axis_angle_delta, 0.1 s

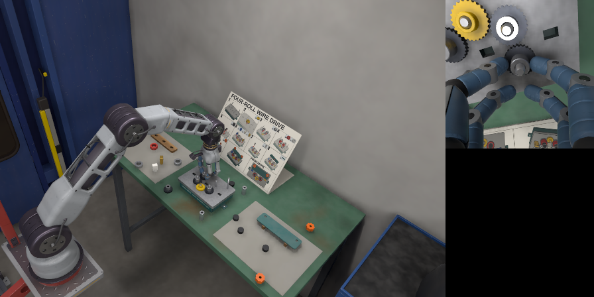R 946 -84 70, 1 0 -100, 27 96 0, 23, tips 19 -20 147, 18 19 146, -18 13 144, -18 -13 144. Base. Camera 125 -819 1156, 59 48 -65, 69 -72 9

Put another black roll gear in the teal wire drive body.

position: 0.0 0.0 0.0; rotation: -0.50 -0.86 0.03 0.1; gripper: 2.9; index: 0.0 0.5 0.0; middle: 0.0 0.6 0.1; ring: 0.0 -0.6 0.1
base: 0.0 0.0 0.0
